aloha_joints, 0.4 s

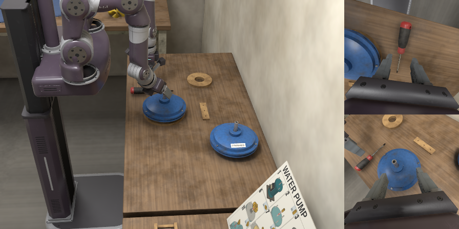R joints -6 5 71 106 136 41 -3, 350 -57 156, 39 50 -77, 79 -61 1, 72. L joints -6 18 58 104 65 0 -58, 310 163 101, 1 0 -100, -3 100 0, 48. Torso joints 815. Base. Camera 261 -1403 1080, 8 79 -61, 100 -9 2
[-0.102, 0.308, 1.010, 1.813, 1.135, 0.001, -1.006, 0.51, -0.103, 0.095, 1.232, 1.850, 2.370, 0.713, -0.056, 0.76, 0.815, 0.000, 0.000, 0.000]

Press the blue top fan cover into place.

[-0.102, 0.304, 1.014, 1.812, 1.135, 0.002, -1.007, 0.51, -0.216, 0.192, 1.239, 1.737, 2.394, 0.715, -0.029, 0.76, 0.815, 0.000, 0.000, 0.000]
